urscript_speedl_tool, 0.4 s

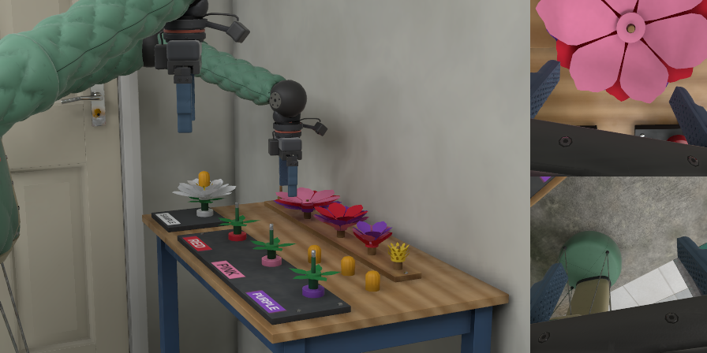R -122 203 1345, 0 100 0, 4 0 -100, 110. L 50 471 2044, 0 100 0, 14 0 -99, 110. Camera 565, 0 21 98, 100 1 0

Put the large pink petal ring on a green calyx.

speedl(in_tool([0.000, 0.000, 0.000, 0.00, 0.00, 0.00]), a=5) # right
rq_move(0) # right
speedl(in_tool([-0.001, 0.002, 0.015, 0.00, 0.00, 0.00]), a=5) # left
rq_move(0) # left
